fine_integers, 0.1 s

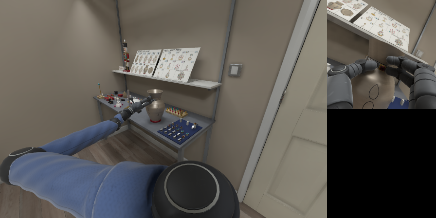R 490 -994 969, -44 -85 28, -77 52 37, 21, tips 0 -22 158, 15 20 160, -15 21 160. Base. Head -72 22. Camera 84 -93 1285, 28 -88 -38, -95 -31 0
48997,-99410,96929,8898,-9580,5973,2082,0,-2239,15798,1517,2049,15981,-1517,2137,16027,0,0,0,-12595,3897

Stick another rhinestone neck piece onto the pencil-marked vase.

48707,-99345,97073,9162,-9495,6214,2096,0,-2269,15819,1517,2018,15957,-1517,2119,15951,1,1,2,-12579,3901
